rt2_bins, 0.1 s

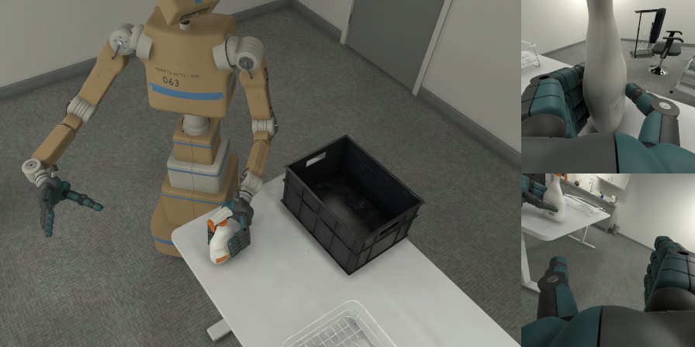R 640 -275 124, 56 82 -7, 78 -50 37, 156, tips 0 -96 181, 43 93 184, 14 93 184, -14 93 184, -43 93 184. L 620 272 75, 97 -18 -17, -19 -98 -4, 54, tips 0 44 180, 43 -35 184, 14 -35 184, -14 -35 184, -43 -35 184. Camera 1491 508 1458, -66 -9 -75, -17 98 4

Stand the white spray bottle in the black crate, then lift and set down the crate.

0 128 128 128 128 128 128 0 128 128 128 128 128 128 128 128 128 128 128 128 128 128 128 128 128 126 128 128 128 191 128 128 128 128 128 128 128 128 128 128 128 128 128 128 128
